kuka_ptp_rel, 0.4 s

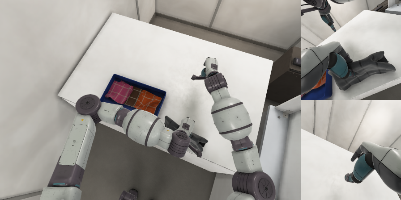R joints 102 23 -67 72 40 -54 50, 1012 -7 963, 24 20 -95, 96 7 26, 37, tips 21 18 153, 22 98 155, 8 54 93. L joints 102 28 -83 120 39 -97 89, 646 -51 896, 0 0 -100, -100 -6 0, 13, tips 17 -33 155, 29 -64 155, 7 -68 158. Torso joints 408. Base. Camera 419 6 1847, 30 20 -93, 45 -89 -4

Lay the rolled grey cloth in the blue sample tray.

R: PTP_REL {A1 0.00, A2 0.02, A3 0.00, A4 0.06, A5 -0.02, A6 -0.03, A7 0.03}
R: GRIP(37.4)
L: GRIP(0.2)
